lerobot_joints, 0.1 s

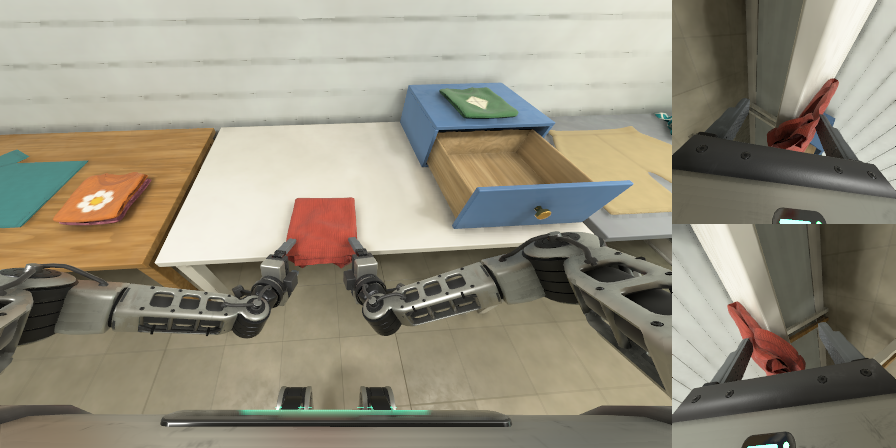R joints 53 25 -118 100 -26 -72 31, 427 -45 768, 86 21 -46, -47 0 -88, 92. L joints 44 41 -108 104 -36 -62 28, 424 120 767, 86 -21 -46, 47 0 88, 92. Torso joints 443. Base. Head 0 52. Camera 116 0 1309, 62 0 -78, 0 -100 0
{"right_j1.pos": 53.1, "right_j2.pos": 24.6, "right_j3.pos": -118.4, "right_j4.pos": 99.6, "right_j5.pos": -25.7, "right_j6.pos": -71.8, "right_j7.pos": 31.3, "right_grip.pos": 84, "left_j1.pos": 44.2, "left_j2.pos": 40.8, "left_j3.pos": -107.9, "left_j4.pos": 104.5, "left_j5.pos": -36.4, "left_j6.pos": -61.5, "left_j7.pos": 28.0, "left_grip.pos": 83, "t1.pos": 442.5, "forward.pos": 0.0, "left.pos": 0.0, "turn_left.pos": 0.0, "pan.pos": 0.1, "tilt.pos": 51.6}

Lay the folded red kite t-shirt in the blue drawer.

{"right_j1.pos": 52.3, "right_j2.pos": 24.0, "right_j3.pos": -118.6, "right_j4.pos": 97.1, "right_j5.pos": -26.4, "right_j6.pos": -70.5, "right_j7.pos": 32.5, "right_grip.pos": 84, "left_j1.pos": 43.5, "left_j2.pos": 39.9, "left_j3.pos": -107.9, "left_j4.pos": 102.2, "left_j5.pos": -37.3, "left_j6.pos": -60.7, "left_j7.pos": 29.2, "left_grip.pos": 83, "t1.pos": 442.2, "forward.pos": 0.0, "left.pos": 0.0, "turn_left.pos": 0.0, "pan.pos": 0.1, "tilt.pos": 51.6}
